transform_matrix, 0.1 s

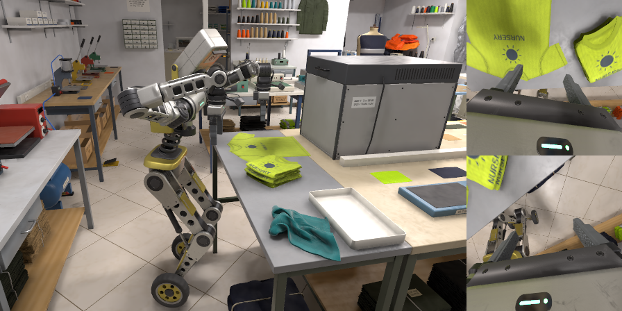R 256 -389 1083, 0 0 -100, 0 -100 0, 110. L 406 -12 1066, 2 1 -100, 7 -100 0, 82. Base. Camera 451 -1474 1457, -11 92 -38, 99 13 2
right matrix: 1.000 0.000 -0.001 0.256 0.000 -1.000 0.000 -0.389 -0.001 0.000 -1.000 1.083; gripper: 0.110
left matrix: 0.997 0.074 0.025 0.406 0.074 -0.997 0.005 -0.012 0.025 -0.003 -1.000 1.066; gripper: 0.082
base: 0.000 0.000 0.000

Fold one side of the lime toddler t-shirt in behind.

left matrix: 0.994 0.105 0.037 0.436 0.105 -0.994 0.009 0.004 0.038 -0.005 -0.999 1.045; gripper: 0.078
